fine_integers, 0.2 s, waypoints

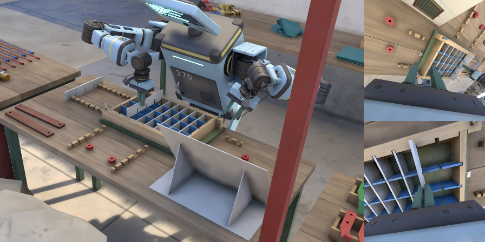R 354 -119 83, 0 0 -100, 0 -100 0, 4. L 369 347 208, 0 -43 -90, 19 -88 43, 30. Base. Camera 1591 933 960, -72 -48 -51, -58 81 5
35353,-11870,8326,31396,-77,-9,392,36928,34744,20819,26811,2637,-580,3039,0,0,0

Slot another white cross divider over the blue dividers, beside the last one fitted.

35370,-11865,7842,31404,-85,-5,0,36940,34754,20792,26811,2634,-582,3039,0,-10,-4
